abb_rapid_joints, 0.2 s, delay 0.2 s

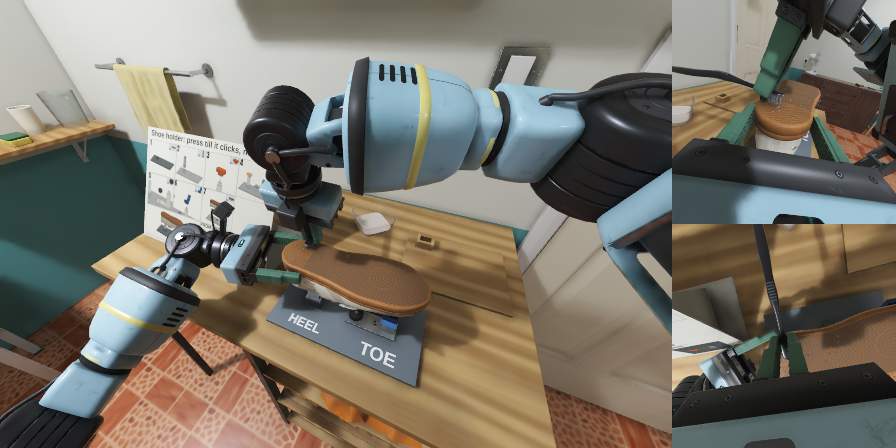R joints 138 8 -96 86 -88 90 105, 539 9 178, 25 -9 -96, -46 -89 -3, 12. L joints 70 22 -31 86 -59 76 -70, 516 33 140, -22 -98 -1, -97 22 -2, 76. Torso joints 356. Base. Camera 217 -7 467, 77 -7 -64, -8 -100 0
T_ROB_R: MoveAbsJ [138.1,7.5,-96.2,86.3,-87.7,89.5,105.5], vmax, fine, tool0;
T_ROB_R: g_MoveTo 11.6;
T_ROB_L: MoveAbsJ [70.0,21.7,-30.6,85.9,-58.9,75.7,-69.7], vmax, fine, tool0;
T_ROB_L: g_MoveTo 75.9;
Set_torso [355.7];
Set_base [0.0,0.0,0.0];

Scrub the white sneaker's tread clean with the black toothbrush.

T_ROB_R: MoveAbsJ [139.1,6.2,-95.7,90.9,-86.6,89.9,111.2], vmax, fine, tool0;
T_ROB_R: g_MoveTo 0.0;
T_ROB_L: MoveAbsJ [70.0,21.7,-30.6,85.9,-58.9,75.7,-69.9], vmax, fine, tool0;
T_ROB_L: g_MoveTo 66.0;
Set_base [0.0,0.2,0.0];
